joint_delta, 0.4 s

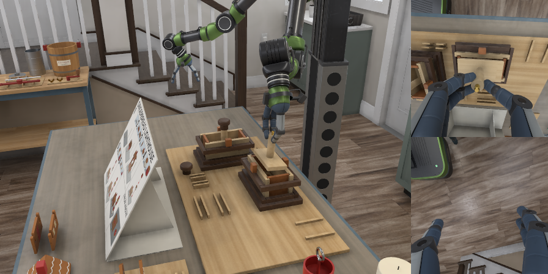R joints 18 38 40 -13 -115 -19, 569 -398 -15, 0 0 -100, 100 0 0, 126, tips 0 -75 146, 12 74 147, -12 74 147. L joints 70 32 85 -14 -82 -151, 281 804 192, 9 -2 -100, -17 99 -4, 10, tips 0 14 144, 12 -14 145, -12 -13 145. Torso joints 813. Base. Camera 480 1823 699, -1 -90 -44, -100 2 -4

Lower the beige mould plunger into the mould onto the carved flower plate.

L501492501501511503490t500479490i500522488m500520490 B500500500
